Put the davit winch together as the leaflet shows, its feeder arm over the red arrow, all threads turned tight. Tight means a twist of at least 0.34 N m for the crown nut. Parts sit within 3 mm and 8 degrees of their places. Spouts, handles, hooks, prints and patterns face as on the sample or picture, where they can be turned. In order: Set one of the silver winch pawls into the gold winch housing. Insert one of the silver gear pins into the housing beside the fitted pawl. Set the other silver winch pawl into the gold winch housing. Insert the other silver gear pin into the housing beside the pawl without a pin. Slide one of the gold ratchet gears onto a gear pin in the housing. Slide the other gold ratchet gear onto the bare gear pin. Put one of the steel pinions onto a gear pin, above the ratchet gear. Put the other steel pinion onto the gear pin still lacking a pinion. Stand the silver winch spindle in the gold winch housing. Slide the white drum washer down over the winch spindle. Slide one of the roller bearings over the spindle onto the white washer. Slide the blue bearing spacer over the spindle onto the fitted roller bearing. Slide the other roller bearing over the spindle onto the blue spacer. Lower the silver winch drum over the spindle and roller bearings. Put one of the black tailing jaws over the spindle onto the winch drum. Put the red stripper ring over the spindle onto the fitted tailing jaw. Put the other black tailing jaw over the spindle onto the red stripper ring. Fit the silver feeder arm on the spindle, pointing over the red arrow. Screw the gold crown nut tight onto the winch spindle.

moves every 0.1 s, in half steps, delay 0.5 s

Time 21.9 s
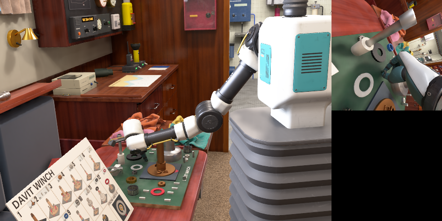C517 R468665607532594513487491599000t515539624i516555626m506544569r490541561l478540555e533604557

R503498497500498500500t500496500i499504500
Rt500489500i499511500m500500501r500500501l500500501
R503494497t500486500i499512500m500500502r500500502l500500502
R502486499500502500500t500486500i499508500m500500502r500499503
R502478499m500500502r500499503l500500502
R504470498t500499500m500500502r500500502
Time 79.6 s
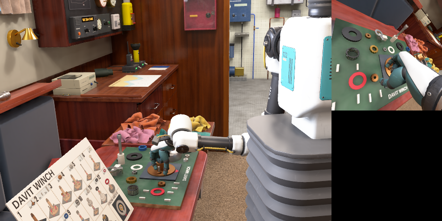C517 R486655555494600497433498574025t515519625i515574625m507543574r490540566l479539560e586618532

R502514495489500511500
R503514497
hold
R498502496
hold
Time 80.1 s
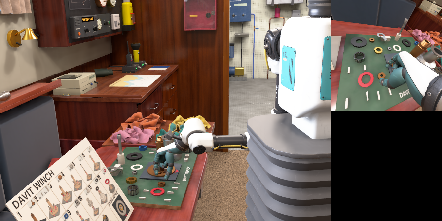C517 R487659552473593476433500574025t515519625i515574625m507543574r490540566l479539560e597616540

hold
hold
hold
hold
R497498499
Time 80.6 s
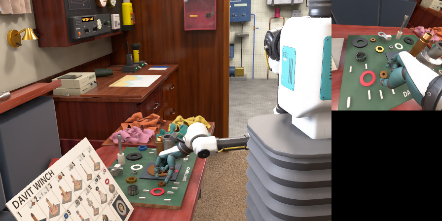C517 R487661551470591472433500574025t515519625i515574625m507543574r490540566l479539560e599616540

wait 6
R501508497
R501516497
R501522497
R500520500
R500514500499500498500
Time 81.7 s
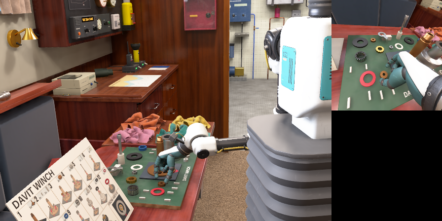C517 R487661551470591473433500574025t515519625i515574625m507543574r490540566l479539560e598616540

R499504498
hold
R499502498500500500500t499500499
hold
Rt499513500i500490501
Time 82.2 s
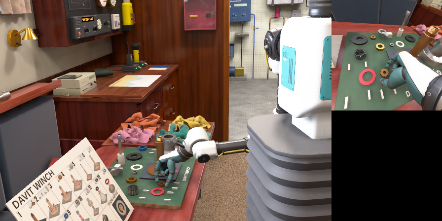C517 R487666551470591472433501574025t516519625i515574625m507543574r490540566l479539560e598616540

Rt500511500
Rt500511500i500489500
Rt500503499i500493498m500500499
Rt500506498i501489497m500500497r500501498l500500498
Rr500500497l501500497
R503504497t501507498m500500497
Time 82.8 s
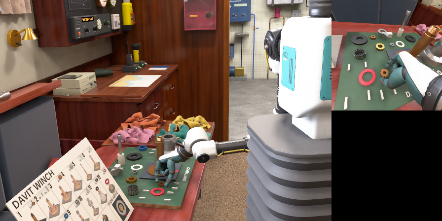C517 R487665552470591472433500574015t515527625i515570626m507543574r490540566l479539560e598616540

Rm500500497r500500497l501501497
Rm500500497r500500497
Rm500500497l500500498
Rm500500497r500500497l500500498
R503502497
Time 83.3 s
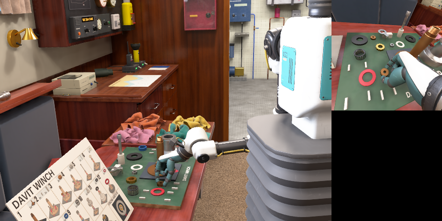C517 R486666551470591472433500574013t515528624i515568626m507543571r491540563l479539557e598616540

R503496497t500507499m500500497r499501498l500501498
R504488498
R510484502t500506499i501492498m500501498r499501499
R519482509t501505499i501495499m500501501r500501500
R533480523500502500500r500501501l500500501
R545472540m500500503r500501502
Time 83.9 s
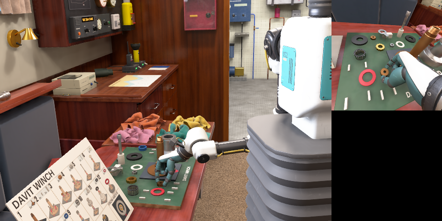C517 R487666551470591472433501574013t515528624i515568626m507544566r490540559l479540553e598616540

R546460563501506502500t500506499r500500502l500499502
R538452580501508502500
R518452590500510500500
R501456595500512500500
R478470592500512500500t501507499i501493499
